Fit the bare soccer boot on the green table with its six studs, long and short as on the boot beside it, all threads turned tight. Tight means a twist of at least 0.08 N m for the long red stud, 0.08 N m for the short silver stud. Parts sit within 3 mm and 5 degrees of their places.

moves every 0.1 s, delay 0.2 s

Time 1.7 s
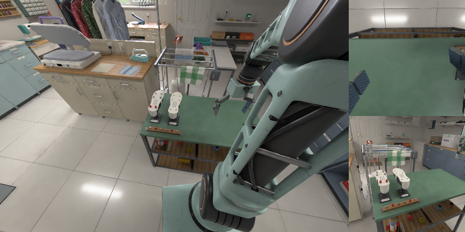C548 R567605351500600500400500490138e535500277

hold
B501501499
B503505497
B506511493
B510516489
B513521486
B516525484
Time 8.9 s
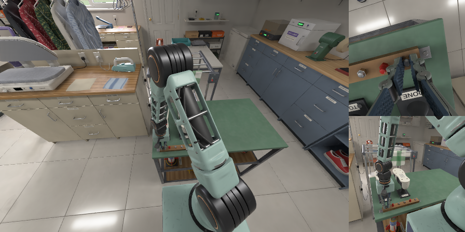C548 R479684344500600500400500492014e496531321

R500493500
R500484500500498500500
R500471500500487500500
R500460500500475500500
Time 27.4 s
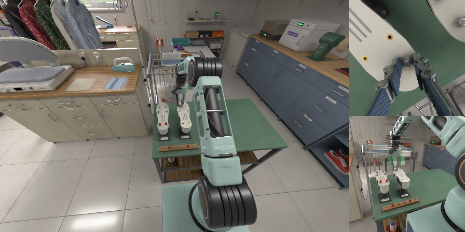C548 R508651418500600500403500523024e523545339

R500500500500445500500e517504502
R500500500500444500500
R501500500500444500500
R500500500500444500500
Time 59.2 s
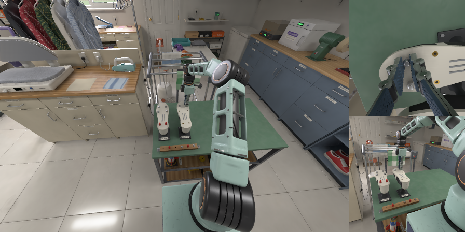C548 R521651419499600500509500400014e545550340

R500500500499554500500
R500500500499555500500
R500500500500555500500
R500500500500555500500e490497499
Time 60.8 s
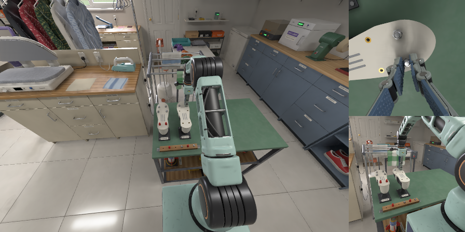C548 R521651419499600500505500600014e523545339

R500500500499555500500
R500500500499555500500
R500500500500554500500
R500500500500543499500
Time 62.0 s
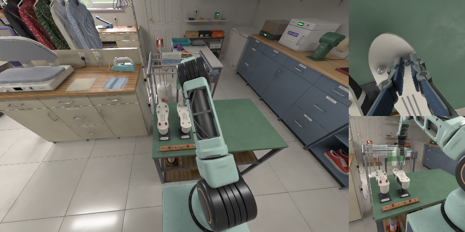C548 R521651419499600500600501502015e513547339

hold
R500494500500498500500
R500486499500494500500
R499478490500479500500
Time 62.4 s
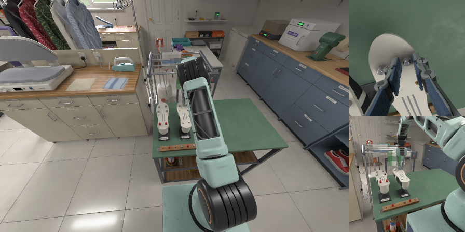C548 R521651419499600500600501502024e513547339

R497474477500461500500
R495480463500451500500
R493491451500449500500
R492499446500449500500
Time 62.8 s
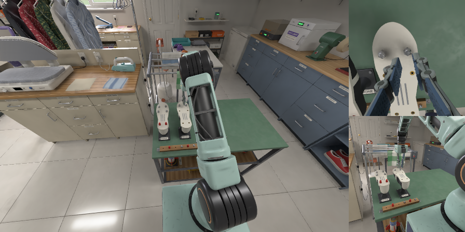C548 R520642415499600500595501533024e515539334

R492500444499449500500
R493500444499449500500e515469469
R493501445499449500500e516473469
R492501445499449500500
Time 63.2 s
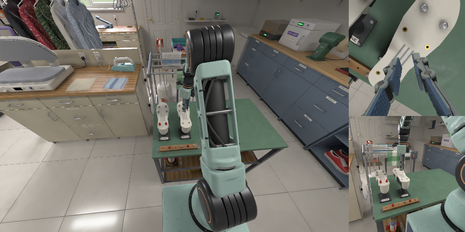C548 R517640393499600501546500589024e518521319

R492501445499449500500
R492503445499450500500
R493508447499450500500
R494523457499449500500
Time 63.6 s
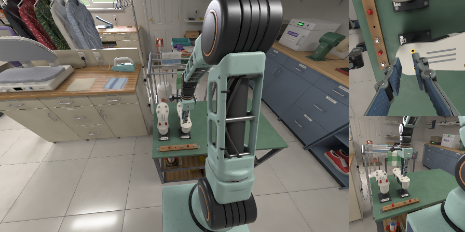C548 R514640369499600501471499596024e524510305

R496540469499449500500
R498549483499449500500
R499550492499450500500
R499541496500462500500
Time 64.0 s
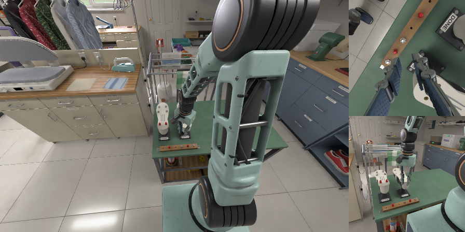C548 R511650350499600500413499549024e526508301

R499529499500477500500
R500514500500489500500
R500505500
hold
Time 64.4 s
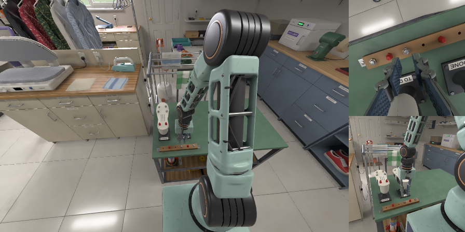C548 R511668347499600499400499494024e527517316

hold
R501509500
R501519500
R500526500
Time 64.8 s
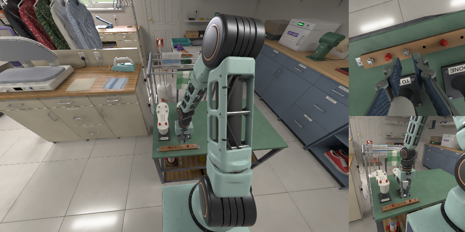C548 R511669347499600499400499491024e527518317

R500528500
R500524500501499499500
R500516500
R500507500
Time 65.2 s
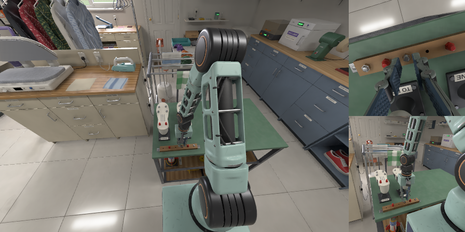C548 R511679347499600499400499491024e524525324

R501502500
hold
R500500500500500500476
hold
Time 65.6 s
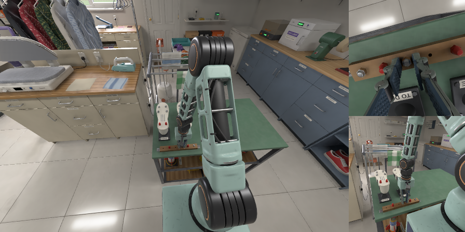C548 R511684347500600500400500490024e521529327

hold
hold
hold
hold
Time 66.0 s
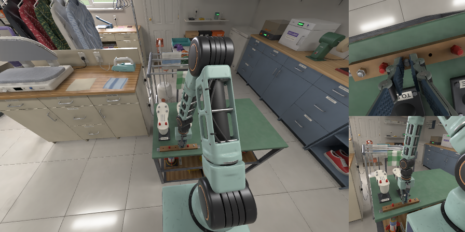C548 R511684347500600500400500490014e521529327

hold
hold
R500494500
R500486500500498500500
R500475500500488500500
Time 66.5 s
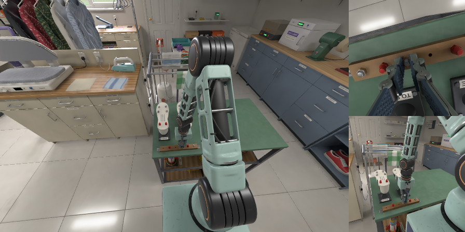C548 R511684347500600500400500490014e521529327

R500466500500476500500e527477478
R500457500499465500500e535474472
R500452501499456500500
R500450504499452501500
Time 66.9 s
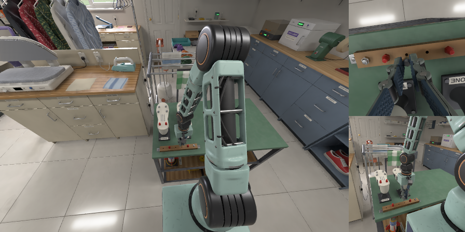C548 R511674347500600500404500473014e527521320

R500450509499452501500
R499453518499452500500
R498460527500452500500
R497472539499451500500
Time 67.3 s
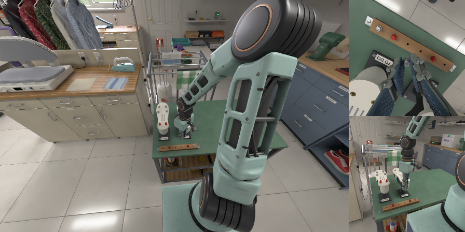C548 R511652349500600500442500418014e540511306

R498485546499452501500
R497494552500452501500
R497499553501452501500
R497501552501452500500
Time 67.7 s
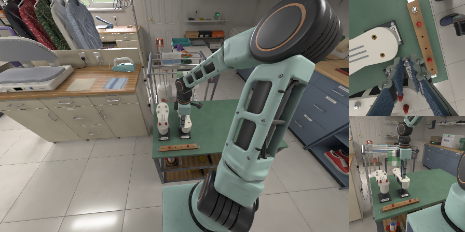C548 R510639364500600499510499401014e549514308

R497501551501452500500
R497501549501452500500
R497501545501452500500
R498501534501452501500e504532522
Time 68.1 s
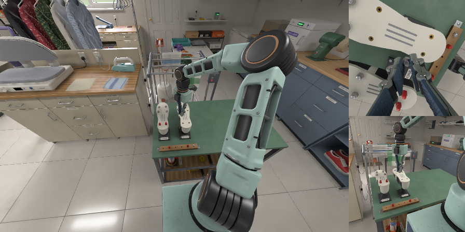C548 R509639387500600499573499432014e555530323

R498501524501455501500e505525515
R500502513501472500500e503515508
R499504506501490500500e500507504
R499504503
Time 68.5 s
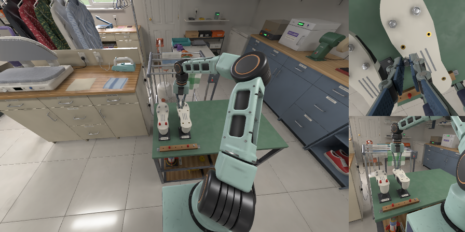C548 R509639402500600499600500495014e557543333

R500503502
hold
hold
R500500500
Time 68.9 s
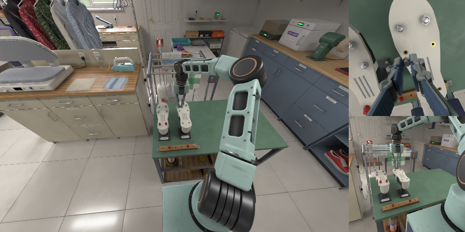C548 R508640404500600500600500504014e557545335

hold
R500501500
R499508501
R499515502
R499518502
R499515501
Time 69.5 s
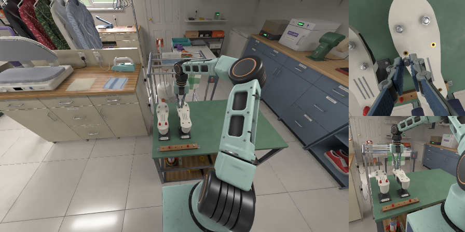C548 R508642404500600500600500504014e556546335

R499511500
R500507500
R500505500
R500504500
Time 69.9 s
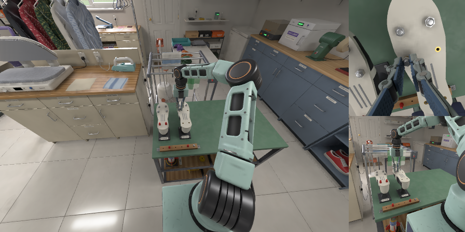C548 R508648405500600500600500504014e556549337

hold
R500501500
hold
hold
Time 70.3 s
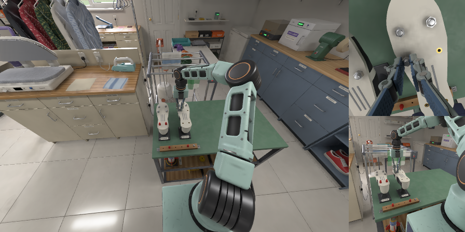C548 R508650405499600500600501504014e556550337

R500501500500523500500
R500501500500547500500
R500501500500556500500
R500501500500555500500e490491499
R500501500500556500500
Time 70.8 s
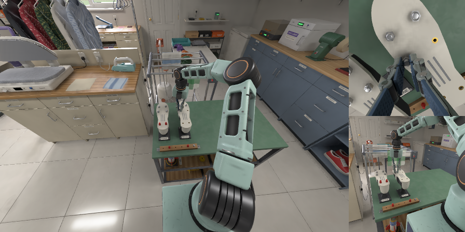C548 R508650405499600500592501461014e554548337

R500501500499556500500
R500501500499556500500
R500501500500556499500
R500500500500556499500
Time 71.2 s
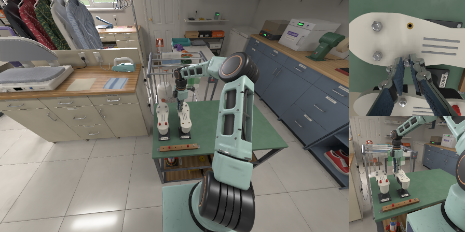C548 R508650405499600500533500406014e549543336

R500500500499556500500e487494498
R500500500499556500500
R500500500500556500500
R500500500500557499500
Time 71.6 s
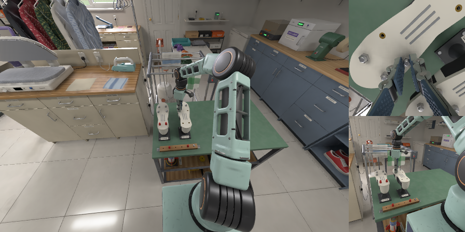C548 R508650405499600500452499412014e543539335

R500500500499556500500
R500500500499556500500e487496498
R500500500500556500500
R500499500500556500500
